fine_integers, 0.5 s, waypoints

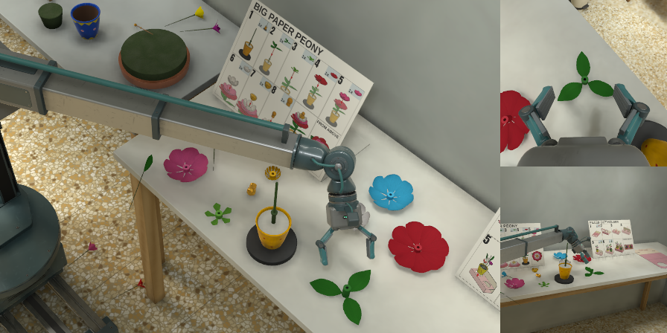R 1059 413 93, 56 -38 -74, -56 -83 0, 96. Base. Camera 1592 -479 1710, -43 45 -79, 70 72 3
105867,41335,9343,26231,-8107,10200,9600,0,0,0

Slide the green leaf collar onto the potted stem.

108111,39575,4754,26278,-8008,10215,5066,1,-1,0
